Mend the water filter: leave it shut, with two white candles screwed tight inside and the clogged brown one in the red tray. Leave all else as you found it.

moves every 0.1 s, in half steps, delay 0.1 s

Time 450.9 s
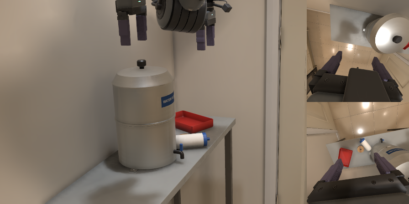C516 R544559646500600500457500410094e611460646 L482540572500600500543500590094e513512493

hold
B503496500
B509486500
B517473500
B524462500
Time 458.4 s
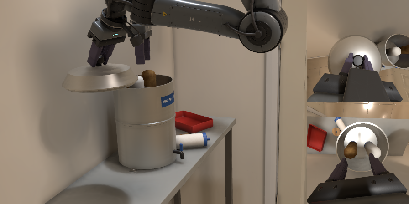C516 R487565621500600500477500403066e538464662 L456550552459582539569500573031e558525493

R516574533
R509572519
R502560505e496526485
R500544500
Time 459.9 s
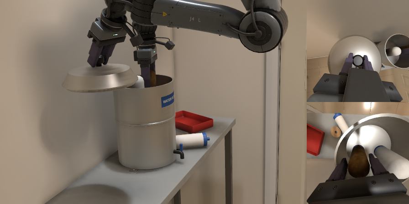C516 R490586627500600500477500403065e541474660 L456550552459582539569500573031e558525493

R500498504500500500460
R500498504500492500490
R500498504500454500490
R500498504500412500490e481474498
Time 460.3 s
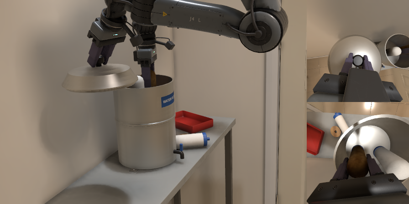C516 R490586626500600500483500401051e541474660 L456550552459582539569500573031e558525493

R500498504500392500500
R500498504500388500500
R500498504500390500500e475468491
R500498504500390500500e483472495
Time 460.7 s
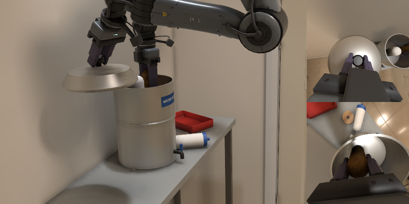C516 R490586626500600500559500419051e537469659 L456550552459582539569500573031e558525493

R500498504500390500500e491490496
R500498504500390500500e496498498
R500498504500390500500e500502500
R500498504500388500500e505500504
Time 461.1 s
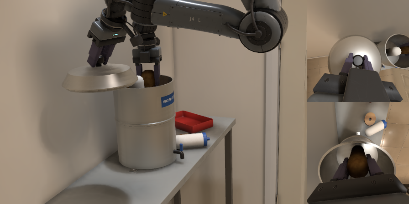C516 R490586626500600500599500490051e534465658 L456550552459582539569500573031e558525493

R500498504500390500500e503496503
R500498504500390500500e498498499
R500498504500390500500e498498499
R500498504500390500500e501494503
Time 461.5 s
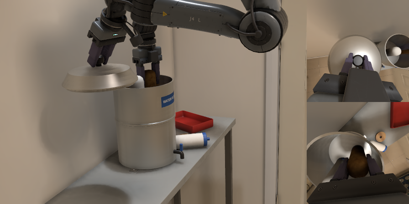C516 R490586626500600500574500567051e534465658 L456550552459582539569500573031e558525493

R500498504500390500500e501496503
R500498504500390500500e503498503
R500498504500390500500e505500504
R500498504500388500500e500500500
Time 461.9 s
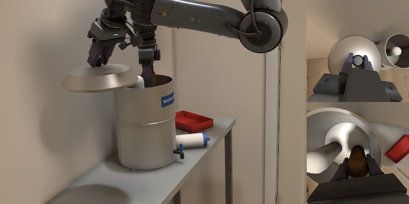C516 R490586626500600500511500599051e534465658 L456550552459582539569500573031e558525493

R500498504500388500500e498498499
R500498504500390500500e503500503
R500498504500390500500e503502503
R500498504500390500500e498500499
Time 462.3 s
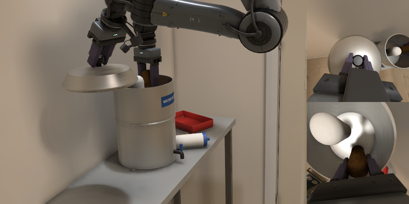C516 R490586626500600500426500567051e534465658 L456550552459582539569500573031e558525493

R500498504500390500500e498496499
R500498504500390500500
R500498504500390500500
R500498504500398500510
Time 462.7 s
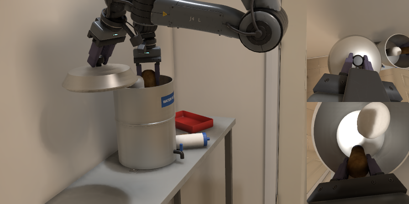C516 R490586626500600500400500500051e533463657 L456550552459582539569500573031e558525493

R500498504500436500509
R500498504500476500500
hold
hold
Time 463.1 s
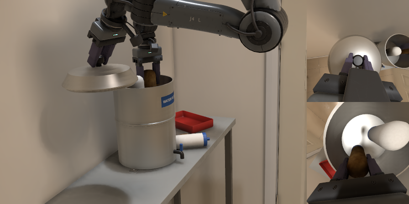C516 R490586626500600500412500452051e530460655 L456550552459582539569500573031e558525493

hold
hold
hold
hold
hold
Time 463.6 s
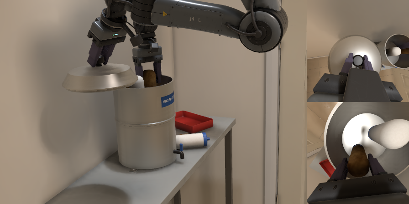C516 R490585627500600500412500452060e530459656 L456550552459582539569500573031e558525493

hold
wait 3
R499500497
hold
hold
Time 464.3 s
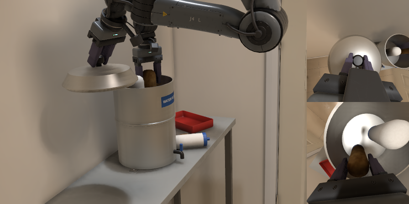C516 R490585626500600500412500452060e530459656 L456550552459582539569500573031e558525493

hold
R500500500500548500500
R500500500500594500500
R502502501501608498500
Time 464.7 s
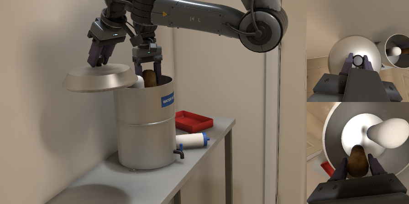C516 R490585626500600500406500466060e531461656 L456550552459582539569500573031e558525493

R499500502500608500500
R498500499500608500500
R500500500500608500500
R498500499500610500500
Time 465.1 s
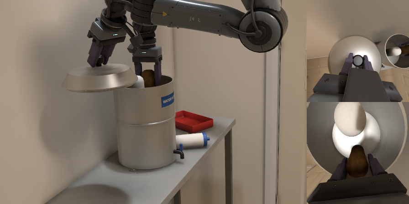C516 R490585626500600500407500537060e536468659 L456550552459582539569500573031e558525493

R499500502500610500500
R500500500500608500500
R500500500500608500500
R500500500500608500500
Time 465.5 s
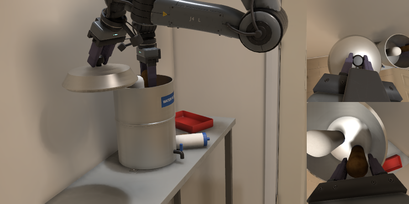C516 R490585626500600500475500597060e541474660 L456550552459582539569500573031e558525493

R498500499500610500500
R500502500501610498500
R500502500501608498500
R500500500502608501500
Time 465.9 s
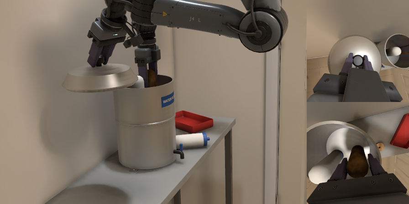C516 R490586626500600500555500583060e545481660 L456550552459582539569500573031e558525493

R500500500502608501500e512520497
R500500500500608500500
R498498499500610500500
R500500500500610500500
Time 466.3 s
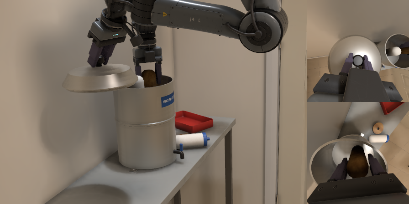C516 R490586626500600500599500515060e548486659 L456550552459582539569500573031e558525493

R500502500500608500500
R500500500500608500500
R500500500500608500500
R498500499500608500500
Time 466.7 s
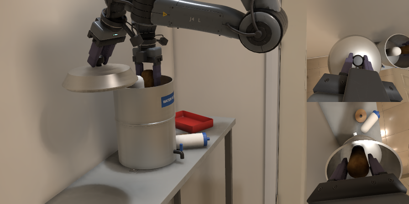C516 R490585626500600500577500436060e552491657 L456550552459582539569500573031e558525493

R500500500500608500500e509518489
R500500500500610500500
R500500500500602500500
R499502497500562500500
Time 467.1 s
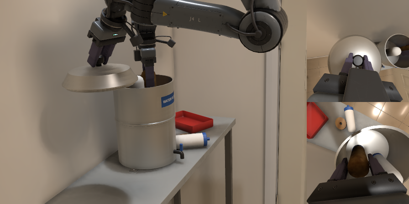C516 R490585627500600500504500400060e555496654 L456550552459582539569500573031e558525493

R498500499500522500500
hold
R501500503500498500460
R500500500500498500460
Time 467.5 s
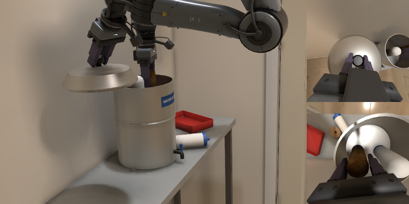C516 R490586626500600500476500403060e555498653 L456550552459582539569500573031e558525493

R500500500500500500460
hold
hold
R501500503500500500460
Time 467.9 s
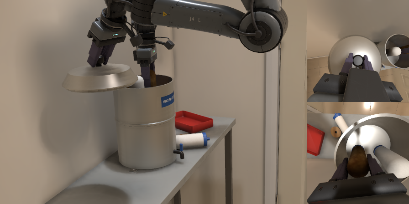C516 R490586626500600500476500403051e555498653 L456550552459582539569500573031e558525493

R499500502500492500490
R499500502500454500490
R499500502500412500490
R499500502500394500500
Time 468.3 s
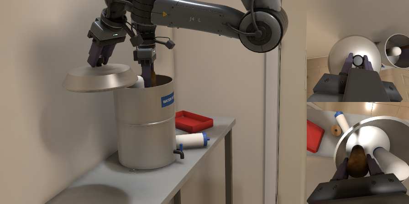C516 R490586626500600500491500400051e555497653 L456550552459582539569500573031e558525493

R499500502500390500500
R501500503500390500500e485472515
R501500503500390500500
R499500502500390500500
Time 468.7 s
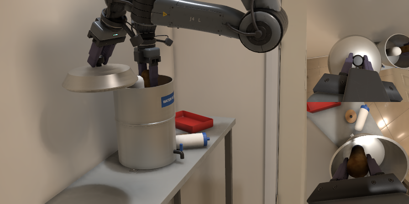C516 R490586626500600500567500426051e552492656 L456550552459582539569500573031e558525493

R499500502500390500500
R499500502500390500500
R498500504500390500500
R498500504500390500500
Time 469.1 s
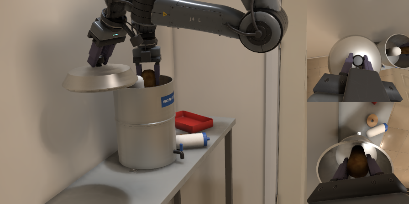C516 R490585626500600500600500500051e549487658 L456550552459582539569500573031e558525493

R498500504500390500500
R498500504500390500500
R499500502500390500500e480468506
R499500502500390500500
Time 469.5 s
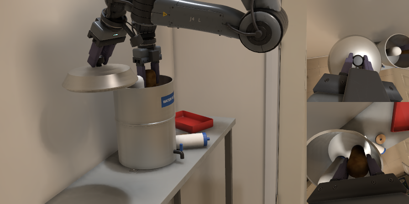C516 R490585626500600500574500567051e546482659 L456550552459582539569500573031e558525493

R499500502500390500500
R499500502500390500500
R499500502500390500500
R499500502500388500500
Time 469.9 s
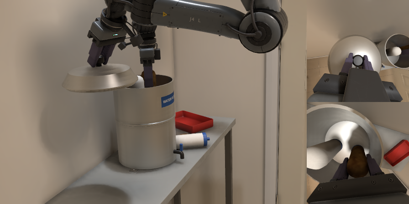C516 R490585626500600500490500599051e542475660 L456550552459582539569500573031e558525493

R499500502500388500500
R499500502500390500500
R499500502500390500500
R499500502500390500500e474464491
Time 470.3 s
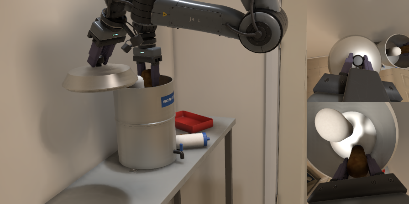C516 R490585626500600500419500559051e537469659 L456550552459582539569500573031e558525493

R499500502500390500500
R499500502500390500500
R499500502500396500510
R499500502500436500509
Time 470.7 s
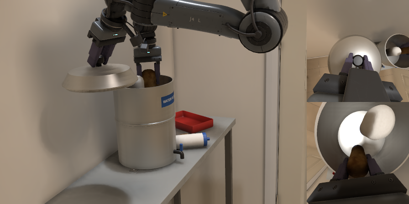C516 R490585626500600500402500479051e532462657 L456550552459582539569500573031e558525493

R499500502500478500500
hold
hold
R501500498
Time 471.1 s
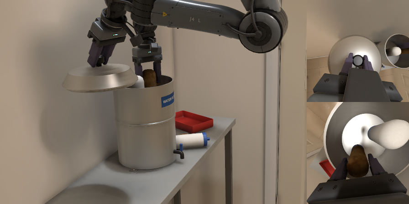C516 R490585627500600500412500452060e530460656 L456550552459582539569500573031e558525493

hold
hold
R500500500500546500500
R500500500500592500500
R500500500500608500500
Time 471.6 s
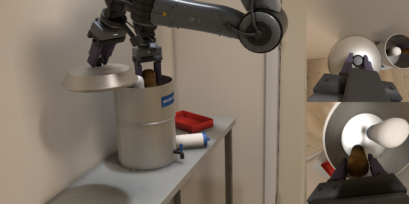C516 R490585626500600500406500466060e531461657 L455550552459582539569500573031e558525493

R498500499500610500500
R498500499500610500500
R500500500500608500500
R500500500500608500500
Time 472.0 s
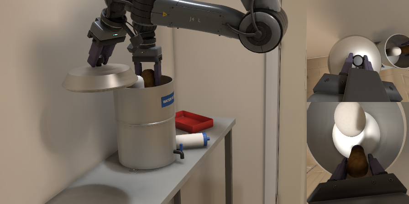C516 R490585626500600500411500547060e536468659 L456550552459582539569500573031e558525493

R500500500500608500500
R500500500500608500500
R499500502500610500500
R500500500500610500500
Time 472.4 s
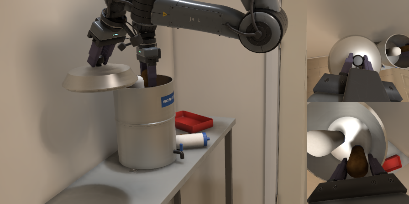C516 R490585626500600500475500597060e541475660 L456550552459582539569500573031e558525493

R500502500500608500500
R500502500500608500500e512522497
R500500500500608500500
R498500499500608500500
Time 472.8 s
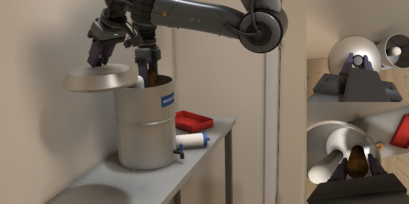C516 R490585626500600500555500583060e545480660 L456550552459582539569500573031e558525493

R500500500500610500500
R500500500501610498500
R500500500501608498500
R499500497500608500500
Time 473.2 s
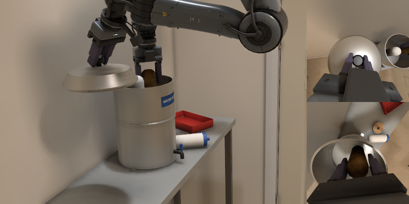C516 R490585627500600500599500514060e549486659 L456550552459582539569500573031e558525493

R500500500500610500500
R499500502500610500500
R498500499500608500500e510518491
R500500500500608500500
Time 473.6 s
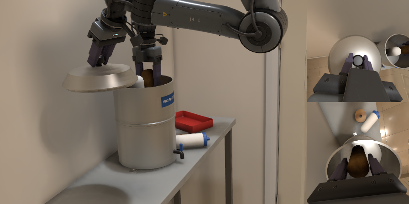C516 R490585626500600500577500436060e552492657 L456550552459582539569500573031e558525493

R500500500500608500500
R500500500500608500500
R500500500500602500500e506512492
R498502499500564500500
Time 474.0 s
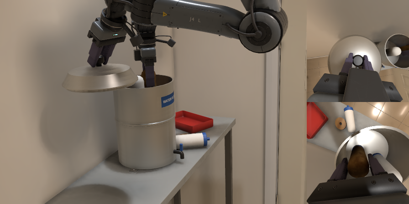C516 R490585626500600500505500400060e555496654 L456550552459582539569500573031e558525493

hold
R500500500
R500500500500500500460
R500500500500500500460
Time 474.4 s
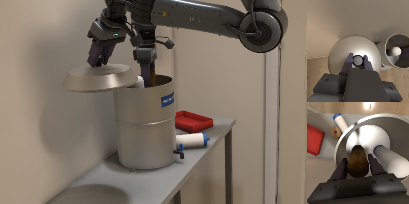C516 R490585626500600500477500403060e555497654 L456550552459582539569500573031e558525493

R500500500500500500460
hold
R500500500500500500460
R501500503500500500490
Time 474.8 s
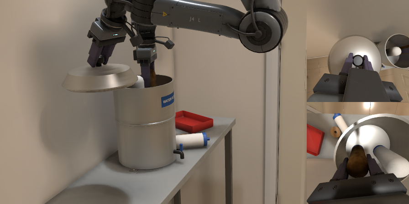C516 R490585626500600500476500403052e555497654 L456550552459582539569500573031e558525493

R501500503500492500490
R501500503500452500490
R501500503500412500500
R501500503500394500500
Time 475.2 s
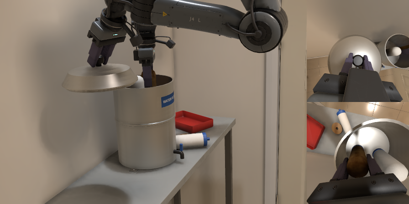C516 R490585626500600500492500400052e555496654 L456550552459582539569500573031e558525493

R501500503500390500500
R501500503502390501500e483472514
R501500503502390501500
R501500503500390500500
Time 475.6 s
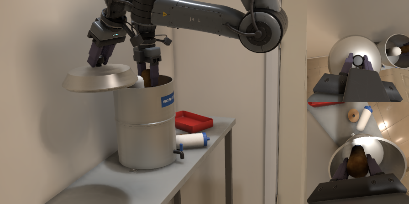C516 R490585626500600500567500426052e552491657 L456550552459582539569500573031e558525493

R500500504502390501500
R500500504502390501500
R498500504502390501500
R498500504500390500500
